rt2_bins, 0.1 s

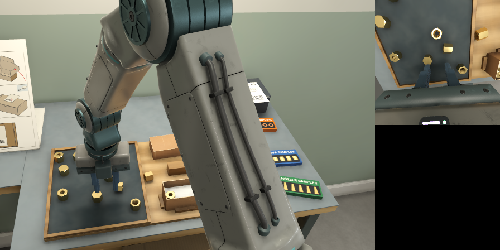R 492 173 869, 0 0 -100, -6 -100 0, 31. Base. Camera -36 171 1509, 72 -25 -65, -25 -96 9

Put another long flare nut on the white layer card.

0 132 145 127 127 128 127 183 128 128 128
